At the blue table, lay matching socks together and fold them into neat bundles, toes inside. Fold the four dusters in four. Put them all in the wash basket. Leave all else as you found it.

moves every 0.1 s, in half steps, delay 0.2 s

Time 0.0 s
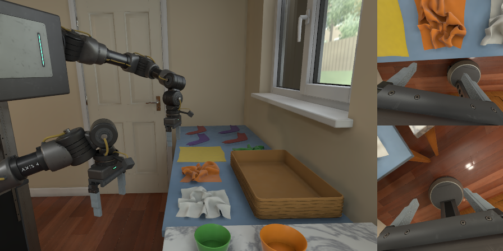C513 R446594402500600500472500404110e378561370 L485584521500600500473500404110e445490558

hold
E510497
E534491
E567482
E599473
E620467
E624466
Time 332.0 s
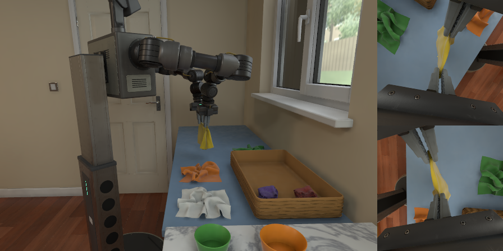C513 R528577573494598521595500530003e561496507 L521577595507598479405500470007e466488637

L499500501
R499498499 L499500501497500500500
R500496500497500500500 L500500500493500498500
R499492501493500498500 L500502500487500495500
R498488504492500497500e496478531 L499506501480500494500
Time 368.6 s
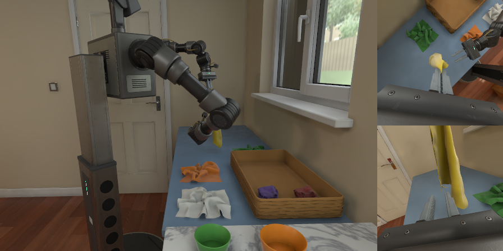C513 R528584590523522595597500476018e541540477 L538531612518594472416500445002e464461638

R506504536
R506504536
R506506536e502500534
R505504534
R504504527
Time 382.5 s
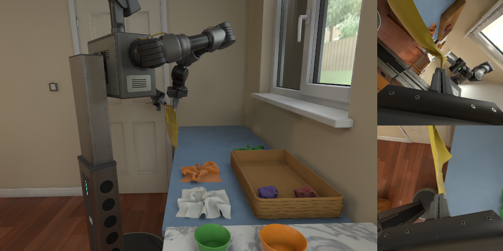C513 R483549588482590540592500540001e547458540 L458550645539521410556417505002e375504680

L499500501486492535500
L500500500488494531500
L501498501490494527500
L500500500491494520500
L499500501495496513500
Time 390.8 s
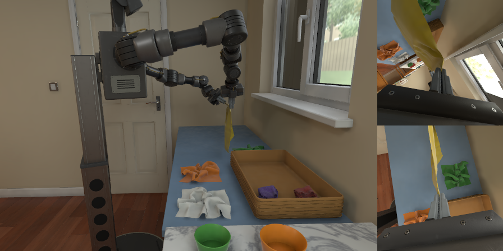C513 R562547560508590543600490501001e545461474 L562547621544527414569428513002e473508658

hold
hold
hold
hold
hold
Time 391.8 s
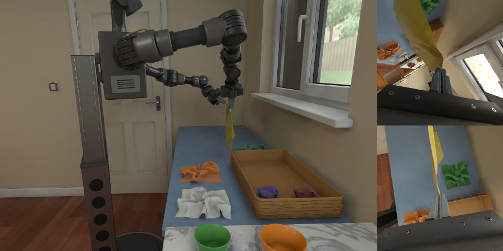C513 R562547560508590543600490501001e545461474 L562547621544526414569428513002e473508658

hold
hold
hold
hold
hold
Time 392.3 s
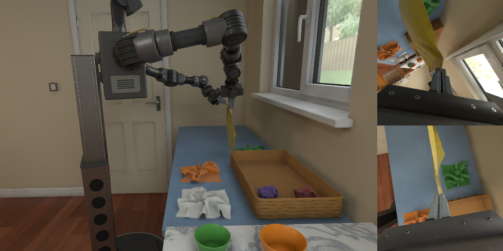C513 R562547560508590543600490501001e545461474 L562547621544526414569428513002e473508658

hold
hold
hold
hold
hold
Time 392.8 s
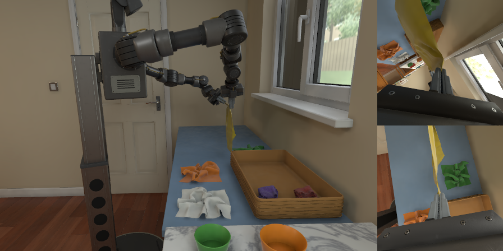C513 R562547560508590543600490501001e545461474 L562547621544526414569428513002e473508658

hold
hold
hold
hold
hold
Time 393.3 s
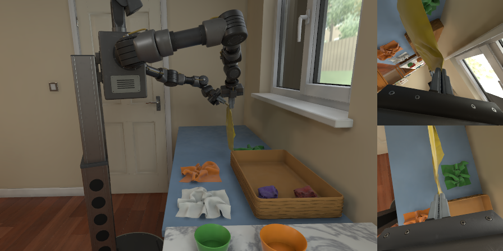C513 R562547560508590543600490501001e545461474 L562547621544526414569428513002e473508658

hold
hold
hold
hold
hold
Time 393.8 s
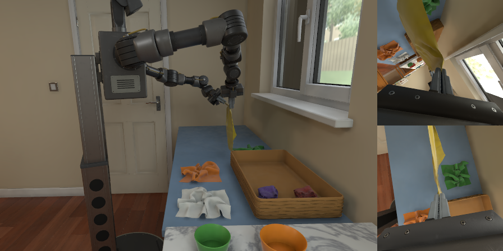C513 R562547560508590543600490501001e545461474 L562547621544526414569428513002e473508658

hold
hold
hold
hold
hold
hold
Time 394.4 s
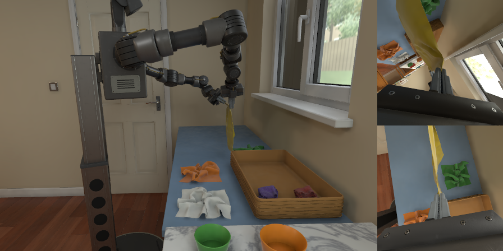C513 R562547560508590543600490501001e545461474 L562547621544526414569428513002e473508658

hold
hold
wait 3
R493512501 L493514501
R484528501501500498500 L484528501
R471544499 L471544499501500503500
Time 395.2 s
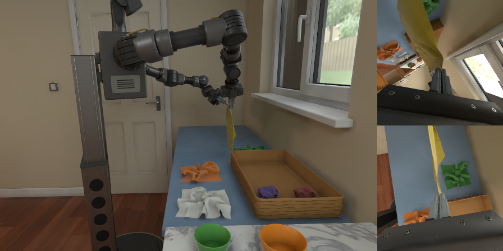C513 R562547560508590543600490501001e546461474 L562547621544526414568428513002e473509658

R461552499499500497500 L460550500
R445556500500500496500e504528511 L446554501503502504500
R433552501501500494500 L435550502504504506500
R429546499499500493500 L429544499504506506500
R428544498499500493500 L427542500502506505500
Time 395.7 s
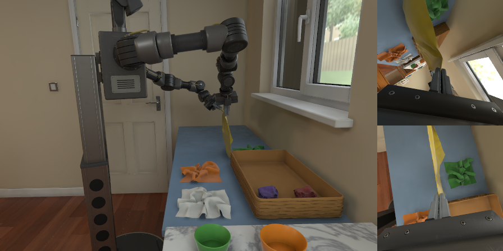C513 R552560561511589544599488501001e547469476 L552559621542529414570430511002e463518662

R429544499501500494500 L429542499502506505500
R430548497501500494500 L431546500503504508500
R435552497500500496500e500538536 L431548500504504506500
R434554499500500496500 L431550500502504505500
R434554499500500496500 L433552501502504505500e455516514
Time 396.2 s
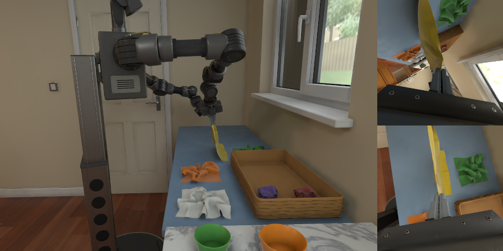C513 R534572560516588544598482501001e547479483 L534571621537533413575434506002e449526667

R434554499500500496500 L436552500502504505500
R436554498501500494500 L436552498502504505500
R439556497501500494500 L438554499503504504500
R439558497499500493500 L440556500504506506500
R440558500499500493500e475564548 L440556500504506506500
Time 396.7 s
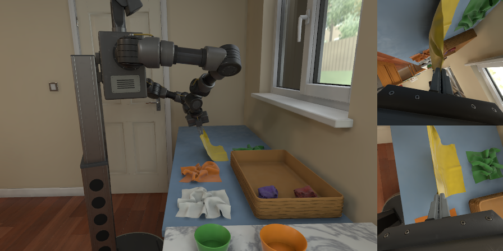C513 R517586560520588544597477501001e544494493 L517585621532536412578437503002e437531669

R440560500501500494500e471572537 L440556500504504506500
R443560499501500494500e468590516 L442556501504504506500
R442560496499500493500e463594511 L443556499505506507500
R442560496499500493500e459580520 L443554499505506507500
R443560499501500494500e458566526 L442552501504504506500
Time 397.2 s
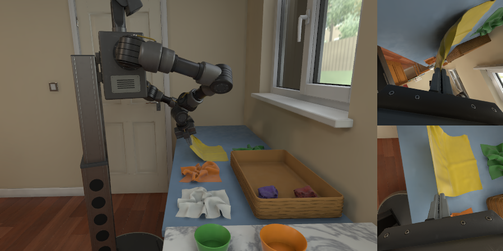C513 R500603560526586544596471501001e536514501 L500601621526541412581442497002e431535669

R443560499500500496500e457558528 L442550501504502506500
R449554500500500496500e460548527 L448542502505502504500
R458546500500500496500e465538525 L458532500503504504500
R470532497e473526520 L470524499
R479522497501500498500 L481516498
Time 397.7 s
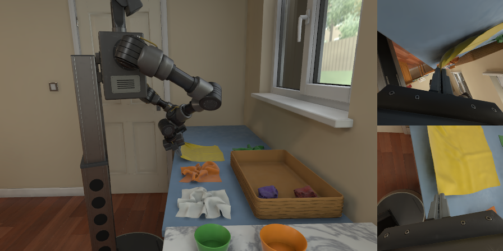C513 R488617560530585544594467501001e526529508 L487612621522544413584446493002e426537668

L491508500502500501500
hold
L499500502
hold
hold
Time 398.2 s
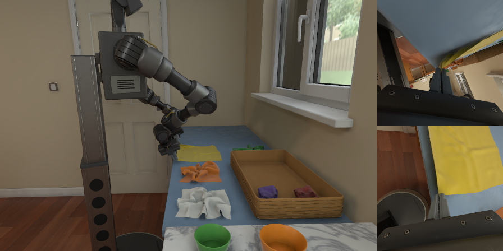C513 R484621560530585544594466501001e524530510 L484615621520545413584446492002e425538668

hold
hold
hold
R501502498
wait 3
R495496497500500500540 L496498505500500500540
R491492496500500500540 L491496509500500500540
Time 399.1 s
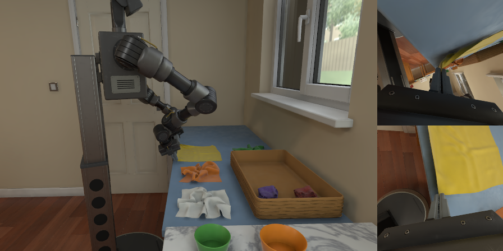C513 R484621560530585544594466501001e524530510 L484615621520545413584446492002e425538668

R488490492500500500540 L488492516502500501540
R488486492500500500533 L486488520502500501540
R486482491 L486486524500500500528
R487480489 L488484525
R489476490e490532457 L490480524
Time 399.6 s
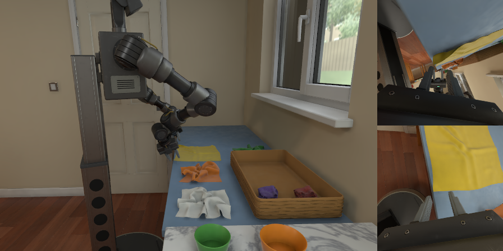C513 R481617558530585544594466501046e523534506 L481612626520545413584447492046e423536671

R491472491e482544445 L492476521
R491470491e471558432 L495474515
R493468492e452572419 L497472512
R493466492e429586408 L497470510
R493468492 L497472510
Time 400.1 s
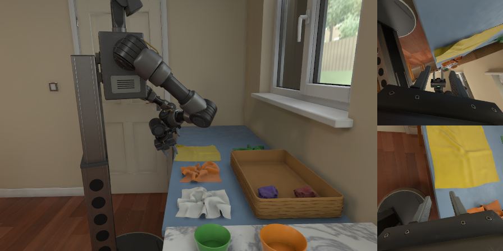C513 R479610556530585544594466501046e517547490 L479606630520545413584447492046e420531674

R493470492 L497474510
R497474492 L497478507
R499480493 L499484506
R499486497 L500490504
hold
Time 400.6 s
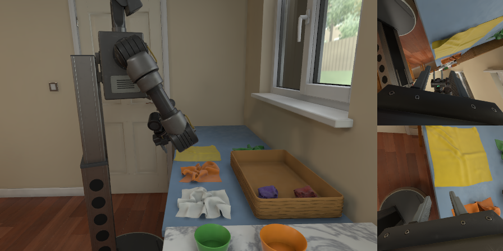C513 R478604554530585544594466501046e496564471 L479600632520545413584447492046e417528677

L500498500
hold
hold
hold
hold
B500500505
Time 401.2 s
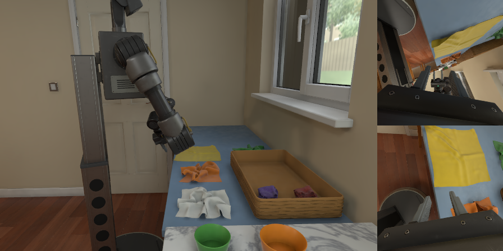C513 R478603554530585544594466501046e495564470 L479600632520545413584447492046e417528677

B500500518
B500500536
L496500503 B500500552
B500500560
L496500502 B500500562
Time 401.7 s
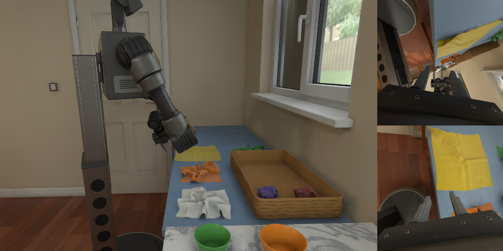C513 R475603561525585547593466512046e500564478 L466600639530545416585447502046e403528676

R499500502 B500500555
B500500542
R501500498 B500500524
R503500497 L504500498
hold
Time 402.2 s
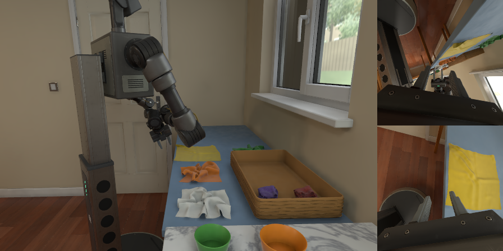C513 R469603571518585550590466526046e507565494 L448600646543545422583447515046e377527672

hold
hold
hold
hold
R503502503498498499500
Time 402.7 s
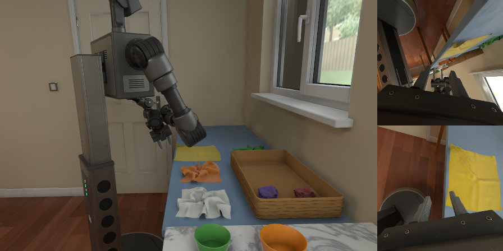C513 R469603570518585550590466526046e507564494 L448600646543545422583447514046e377528672

R508510509495490496500
R514518518491480492500
R524526527486470488500
R536534532482460487500
R552538535478452483500
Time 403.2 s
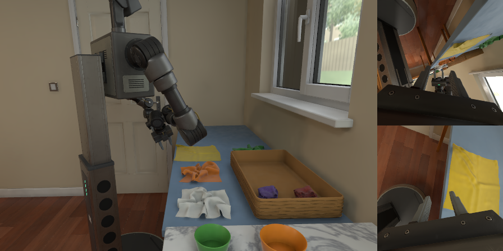C513 R472607574516587547584463540046e510563498 L448600646543545422583447514046e377528672

R572538536473448482500e567438567
R589534538469446481500e563430571
R606522537466444481500e562418575
R620506533465446482500e559408576
R631488530465452485500e556400570
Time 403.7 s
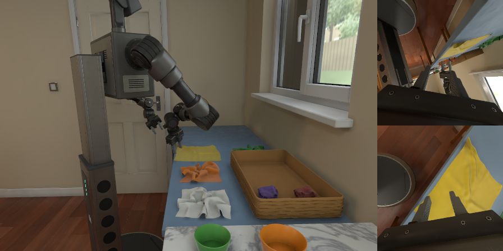C513 R495616584512595529544469584046e527546516 L448600646543545422583447514046e377527672

R638468528468458488500e548396566
R638452525471464491500e541394560
R629438523474470493500e533396553
R613430520477474496500e523402547
R599428518483480498500e516412536
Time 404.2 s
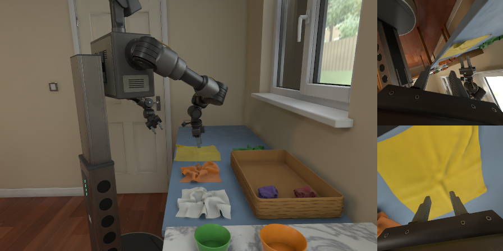C513 R529605591515599507510491599046e539519532 L448600646543545422583447514046e377528672

R577434515487486499500e509428529
R559446509493490499500e508446518
R539462507496494499500e504464511
R520480504
hold
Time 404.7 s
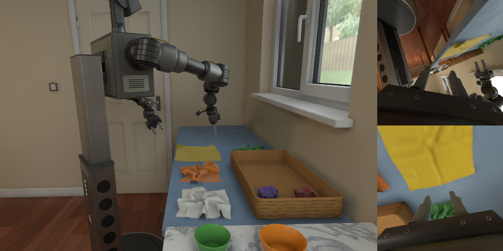C513 R545591594515599500500500600046e542502538 L448600646543545422583447514046e377528672

hold
hold
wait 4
R497502500 L503500497505504497460
Re500492503 L508500494509510492460
R500504500 L512500492515516489460
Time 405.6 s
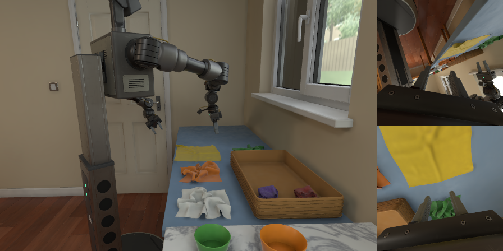C513 R546591594515599500500500600046e541501538 L448600646543545422583446514046e377527672

R503504500e499492507 L514502491518518486468
R501506498e499494504 L516502490520522483500
R502504501 L518504489524524481500
R500506500 L518502489524524481500
R501506498 L518502489523524483500
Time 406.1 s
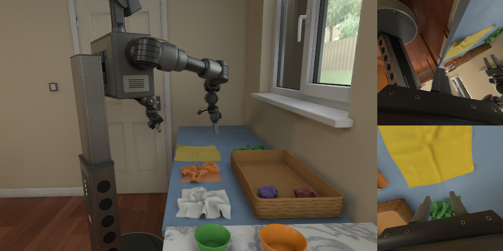C513 R546592595515599500500500600046e541500539 L452601644535554423575435489000e382526674

R501506498 L519502490523522483500
R500506500 L518504489523522483500
R500506500 L518502489524524481500
R500506500 L519502490524524481500
R500506500 L519502490524524481500
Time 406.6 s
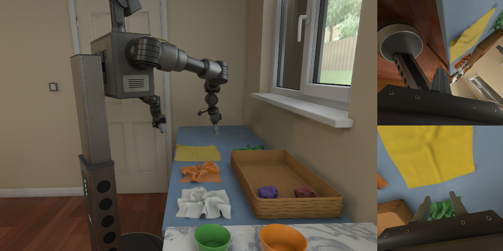C513 R546594594515599500500500600046e541501540 L457601641530563428561430463000e385525675

R500506500 L519502490523524483500
R502506501 L519502490523524483500
R500508500 L519502490524524481500
R500506500 L519502490524524481500
R500506500 L518502492523522483500
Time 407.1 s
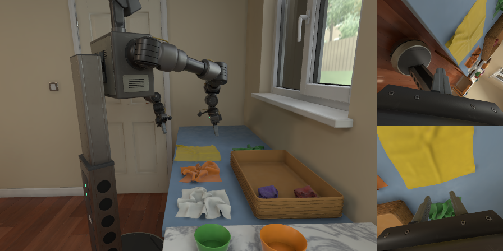C513 R546595595515599500500500600046e540502540 L462602639526573437538432437000e389524675

R500506500 L519502490523522483500
R500506500 L521500492524524481500
R502506501 L522500490524524481500
R500506500 L521502492521524482500
R500506500 L521502492521524482500
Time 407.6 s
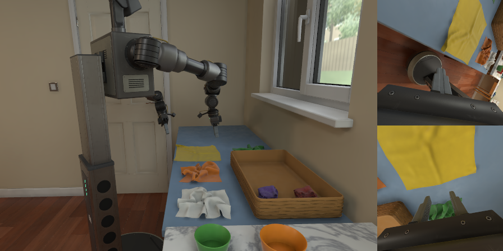C513 R546597595515599500500500600046e539503540 L467603636527581448512444418000e392523675

R500504500 L521500492524524481500
R500506500 L519502490524524481500
R500506500 L519502490523524483500
R500506500 L519502490524524481500e511498502
R500506500 L521502492524524481500
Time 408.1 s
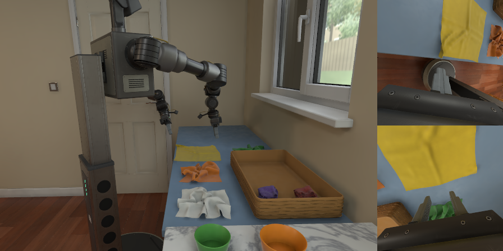C513 R546599595515599500500500600046e539504541 L473603634531587460482465408000e395524675

R500506500 L519502490524522481500
R500506500 L518502489523520483500
R500508500 L520506486519512487500
R500514500 L523508483517500493500
R500520500 L524514479513484501500
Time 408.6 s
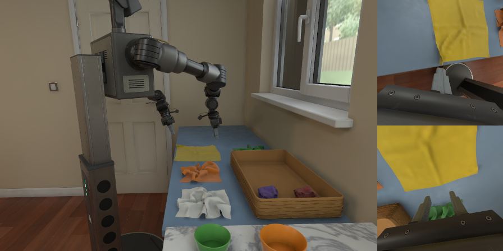C513 R546601595515599500500500600046e539505541 L478604631538588473461488409000e397525674

R501522498 L527518476510470506500
R503522500 L527522473509464511500
R501524498 L522522472509464511500
R500522500 L518520476509468508500
R499518502 L514516481508474507500
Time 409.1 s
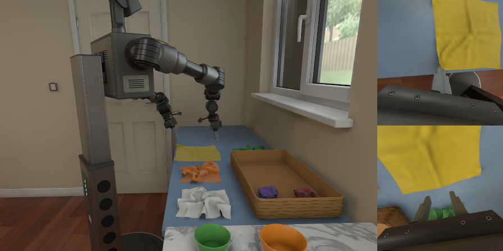C513 R547606595515599500500500600046e537509542 L484608626538592488481495402000e408533668

R499510502 L510510485505482504500
R498508499 L506508490503486503500
hold
L500502497502498501500
R500500500 L500500500
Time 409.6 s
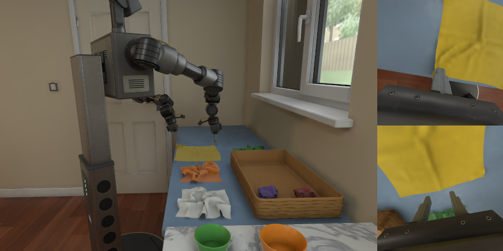C513 R546609595515599500500500600046e535511542 L487612621535594500501500400000e416536663

hold
L500500500
L498510499
L498524499
L497540497
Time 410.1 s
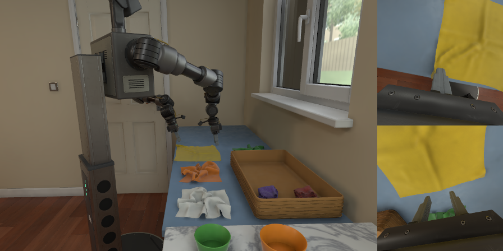C513 R547609595515599500500500600046e535511542 L487612622534594500501500400000e416537663

L496546499
L494540498
L498526499
L498514499
hold
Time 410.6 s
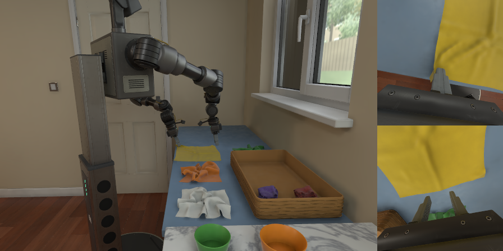C513 R546609595515599500500500600046e535511542 L486622621534594500500500400000e413541660

hold
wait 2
L500502500
hold
L501502498
L501504498
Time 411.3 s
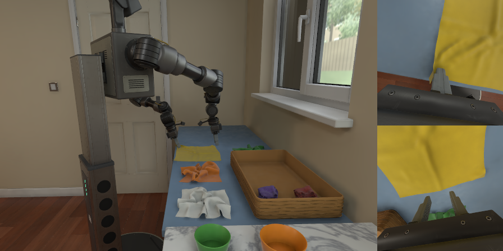C513 R547609595515599500500500600046e535511542 L486623621534594500500500400000e413542660

L500502500
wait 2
L500502500500500500524
L500502503
L500502506
L499502507
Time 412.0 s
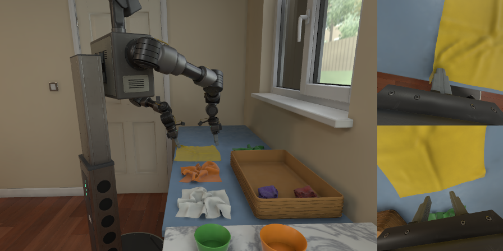C513 R546609595515599500500500600046e535511542 L486623621535594500500500400005e413542660

L499502507
L499502507
L501502508
L501502508
L501502508
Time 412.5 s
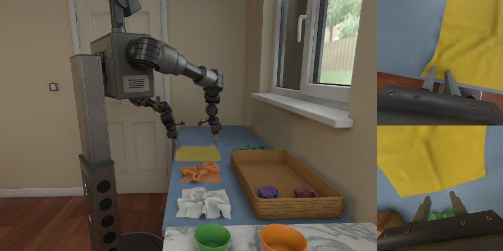C513 R546609595515599500500500600046e535511542 L486623623535594500500500400024e412541660

hold
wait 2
L499502504500500500524
L499502507
L501502508
L501504508
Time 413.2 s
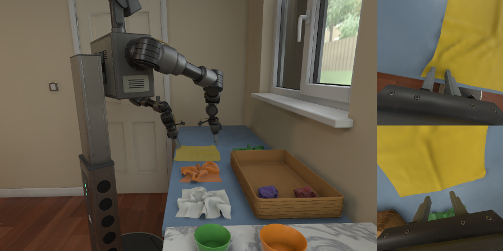C513 R547609595515599500500500600046e535511542 L486623624535594500500500400029e412541661

L499502507
L498502509
L501502508
L501502508
L499502507
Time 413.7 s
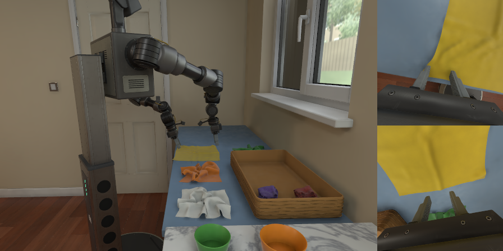C513 R547609595515599500500500600046e535511542 L486623625535594500500500400047e411540661

hold
hold
hold
L500486494500500500497
L499468486
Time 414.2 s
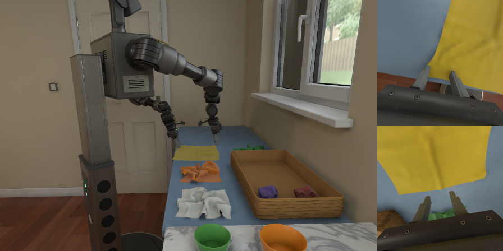C513 R546609595515599500500500600046e535511542 L486623626535594500500500400048e411540662

L502458467
L501460448
L503472430
L502486425
L501496421500500503500
